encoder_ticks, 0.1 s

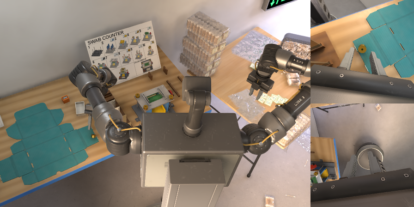R joints 140 53 -127 127 -77 25 22, 410 -370 312, 0 0 -100, -70 -71 0, 29. L joints 92 29 -140 78 -78 35 117, 403 409 50, -64 12 -76, 19 98 -1, 40. Torso joints 739. Base. Camera -680 214 1557, 64 -6 -77, -4 -100 5
3639,2646,603,3488,1167,2336,2299,29,3097,2382,456,2941,1163,2444,3383,40,739,0,0,2048

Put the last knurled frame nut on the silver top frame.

3639,2646,603,3489,1167,2336,2299,29,3087,2388,459,2946,1172,2431,3389,40,739,0,0,2048
